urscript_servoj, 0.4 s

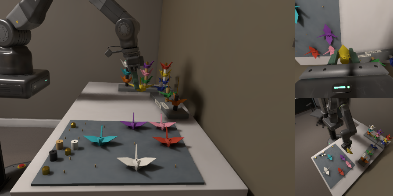R joints 13 50 77 5 42 -22, 628 -189 167, 21 1 -98, -8 100 0, 35. Torso joints 529. Base. Camera 598 -1026 381, 9 95 -31, 99 -7 7
servoj([0.2356, 0.8654, 1.3450, 0.0922, 0.7338, -0.3833])
rq_move(174)
set_torso([0.529])
set_base([0.000, 0.000, 0.0000])

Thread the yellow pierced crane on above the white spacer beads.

servoj([0.0579, 0.8514, 1.2974, 0.0445, 0.7850, -0.2014])
rq_move(175)
